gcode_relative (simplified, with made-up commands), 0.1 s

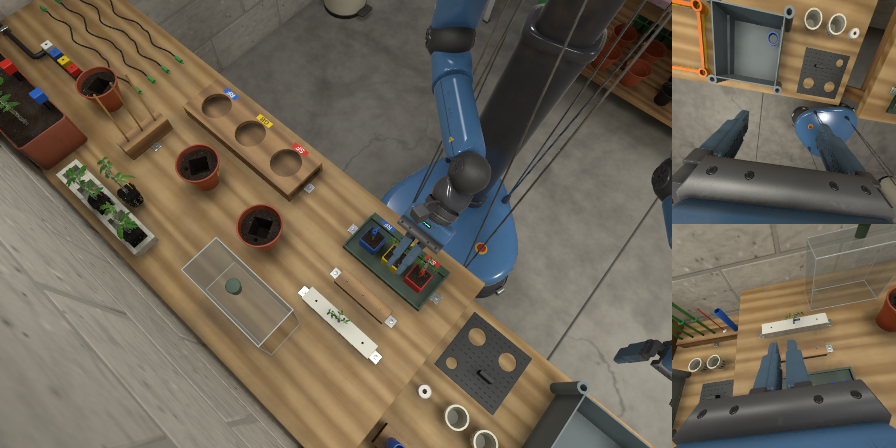R 530 -113 987, 74 -20 -64, -26 -97 0, 12. L 530 353 1033, 2 -1 -100, -27 -96 0, 94. Base. Camera 801 -111 1790, -34 -17 -93, -46 89 0

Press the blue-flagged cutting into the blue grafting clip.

T1 G91 G1 X16.5 Y-10.1 Z-9.1 A0.1 B0.2 C0.0 S12.1
